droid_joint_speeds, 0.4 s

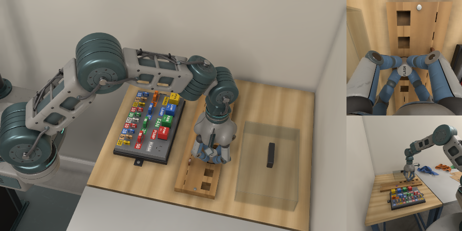R joints 31 -56 38 83 0 59 -109, 613 110 850, 0 0 -100, -71 71 0, 22, tips 0 -19 156, 20 0 157, 0 22 157, -21 0 157. Torso joints 534. Base. Camera 675 -619 1833, -15 64 -75, 97 24 1

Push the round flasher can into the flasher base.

[0.00, -0.02, -0.18, 0.03, 0.00, 0.15, 0.01, 0.95, 0.000, 0.000, 0.000, 0.000, 0.000, 0.000, 0.000, 0.000, 0.000, 0.000, 0.000, 0.000, 0.000, 0.000, 0.000, 0.000]
